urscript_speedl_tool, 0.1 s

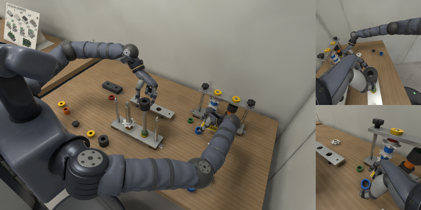R 260 783 695, -47 87 14, 27 -1 96, 46, tips 15 5 124, 15 88 125, 6 44 74, -10 40 66, -22 40 59. L -29 597 653, -13 87 -47, -96 0 27, 27, tips 15 -17 124, 15 -73 125, 6 -45 63, -10 -42 56, -22 -42 51. Camera 849, 3 69 73, 100 -4 0

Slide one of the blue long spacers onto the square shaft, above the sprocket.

speedl(in_tool([-0.021, 0.002, 0.043, 0.00, 0.00, 0.00]), a=5) # right
rq_move(150) # right
set_thumb([0.000, 0.054, 0.000]) # right
set_index([0.000, -0.061, 0.000]) # right
set_middle([0.000, 0.000, 0.000]) # right
set_ring([0.000, 0.000, 0.000]) # right
set_little([0.000, 0.000, 0.000]) # right
speedl(in_tool([-0.021, -0.002, 0.037, -0.04, -0.01, -0.02]), a=5) # left
rq_move(224) # left
set_thumb([0.000, 0.000, 0.000]) # left
set_index([0.000, 0.000, 0.000]) # left
set_middle([0.000, 0.000, 0.000]) # left
set_ring([0.000, 0.000, 0.000]) # left
set_little([0.000, 0.000, 0.000]) # left
